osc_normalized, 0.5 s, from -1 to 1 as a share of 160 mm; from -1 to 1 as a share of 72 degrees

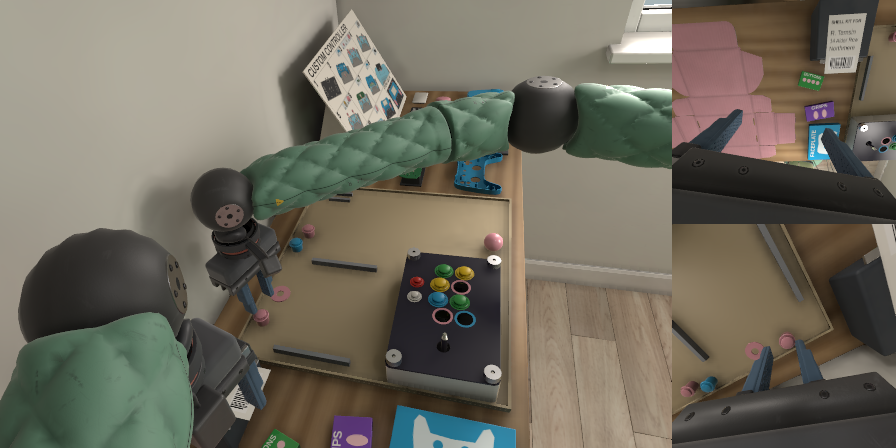R 946 137 871, -1 0 -100, 5 100 0, 32. L 742 394 1043, 0 0 -100, 0 -100 0, 110. Base. Camera 514 461 1447, 46 -61 -65, -84 -52 -11

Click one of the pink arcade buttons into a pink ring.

[0.039, 0.021, -0.056, 0.003, -0.003, 0.030, 0.41, -0.001, -0.003, 0.002, 0.000, 0.000, 0.000, -1.00, 0.000, 0.000, 0.000]
